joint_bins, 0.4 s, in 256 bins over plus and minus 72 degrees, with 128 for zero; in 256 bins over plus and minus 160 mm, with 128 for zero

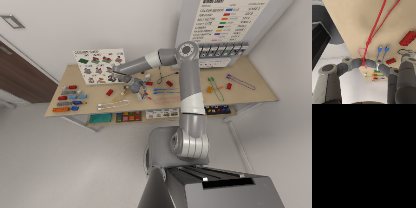R joints 10 68 71 104 -112 119 56, 481 204 114, -2 -49 -87, 99 -15 6, 7, tips 0 -18 157, 30 114 166, 0 13 160, -30 126 156. Torso joints 754. Base. Head -4 62. Camera 5 152 824, 47 -3 -88, -7 -100 0

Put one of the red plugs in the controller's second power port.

126 96 127 130 129 143 83 0 128 128 128 128 128 128 128 128 128 128 128 128 128 128 128 128 128 128
